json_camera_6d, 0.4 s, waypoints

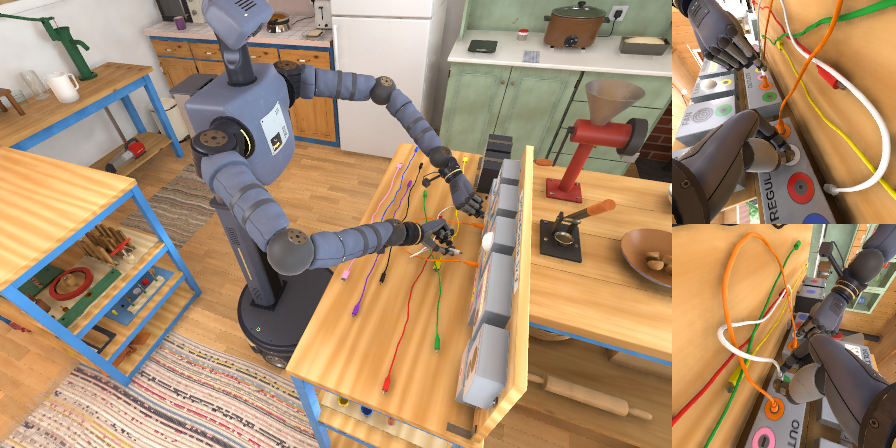R 333 73 995, 80 59 14, 38 -67 64, 1, tips 15 35 124, 16 58 125, 7 45 63, -10 43 56, -22 42 51. L 460 -34 1089, 82 55 13, 35 -67 65, 0, tips 15 -42 125, 16 -54 126, 7 -44 74, -10 -40 66, -22 -39 59. Base. Camera 1691, -7 -71 -70
{"right": {"position": [0.333, 0.073, 0.995], "rotation": [-0.469, 0.457, 0.756, 0.379, -0.669, 0.639], "gripper": 0.001, "thumb": [0.015, 0.035, 0.124], "index": [0.016, 0.058, 0.125], "middle": [0.007, 0.045, 0.063], "ring": [-0.010, 0.043, 0.056], "little": [-0.022, 0.042, 0.051]}, "left": {"position": [0.460, -0.034, 1.089], "rotation": [-0.449, 0.490, 0.747, 0.348, -0.674, 0.651], "gripper": 0.000, "thumb": [0.015, -0.042, 0.125], "index": [0.016, -0.054, 0.126], "middle": [0.007, -0.044, 0.074], "ring": [-0.010, -0.040, 0.066], "little": [-0.022, -0.039, 0.059]}, "base": [0.000, 0.000, 0.000]}

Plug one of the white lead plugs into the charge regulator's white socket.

{"right": {"position": [0.333, 0.073, 0.995], "rotation": [-0.469, 0.457, 0.756, 0.379, -0.669, 0.639], "gripper": 0.000, "thumb": [0.016, 0.044, 0.121], "index": [0.017, 0.050, 0.123], "middle": [0.007, 0.045, 0.064], "ring": [-0.010, 0.043, 0.056], "little": [-0.021, 0.041, 0.052]}, "left": {"position": [0.460, -0.034, 1.089], "rotation": [-0.449, 0.490, 0.747, 0.348, -0.674, 0.651], "gripper": 0.000, "thumb": [0.015, -0.034, 0.124], "index": [0.016, -0.061, 0.125], "middle": [0.007, -0.044, 0.074], "ring": [-0.010, -0.040, 0.066], "little": [-0.021, -0.040, 0.058]}, "base": [0.000, 0.000, 0.000]}
